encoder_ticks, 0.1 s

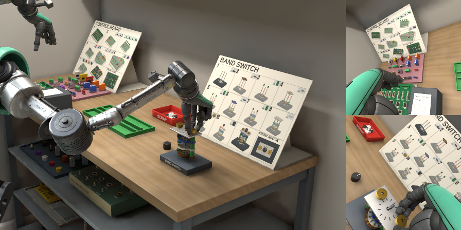R joints -42 57 87 82 84 -85 -31, 248 -725 973, -1 1 -100, 98 -20 -1, 20, tips 15 30 125, 24 63 125, 6 67 126, -10 40 65, -21 39 59. L joints 121 13 -81 90 -105 96 -105, 506 -67 1128, 0 0 -100, -100 0 0, 96, tips 15 12 123, 21 -106 124, 4 -106 125, -13 -107 122, -28 -104 102. Torso joints 209. Base. Camera -1091 -1107 1525, 89 30 -34, 32 -95 1
1573,2702,3036,2976,3000,1084,1691,20,15,30,125,24,63,125,6,67,126,-10,40,65,-21,39,59,3427,2193,1130,3070,852,3135,855,96,15,12,123,21,-106,124,4,-106,125,-13,-107,122,-28,-104,102,209,0,0,2048

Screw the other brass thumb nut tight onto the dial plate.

1586,2731,3032,2911,3051,1042,1559,14,16,37,123,24,60,125,6,64,124,-10,40,66,-21,39,59,3427,2194,1130,3071,852,3136,855,96,15,12,123,21,-106,124,4,-106,125,-13,-107,122,-28,-104,102,209,0,0,2048
